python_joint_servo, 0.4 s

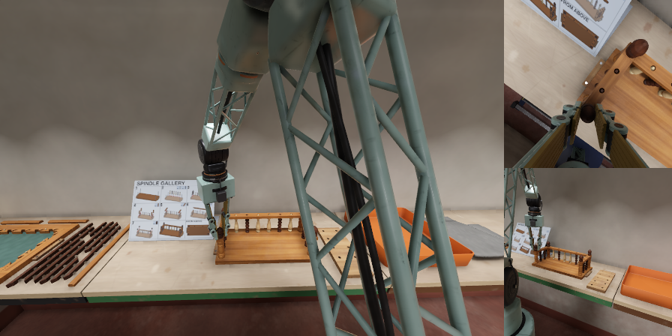R joints -9 18 116 0 45 0, 634 100 1004, 0 0 -100, 17 -99 0, 27. Torso joints 11. Base. Head -21 20. Camera 67 177 1482, 88 -34 -34, -36 -93 0
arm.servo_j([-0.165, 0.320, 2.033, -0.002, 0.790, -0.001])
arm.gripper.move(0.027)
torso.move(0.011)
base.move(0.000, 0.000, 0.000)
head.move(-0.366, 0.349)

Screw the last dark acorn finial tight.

arm.servo_j([-0.162, 0.319, 2.035, 0.006, 0.787, 0.659])
arm.gripper.move(0.000)
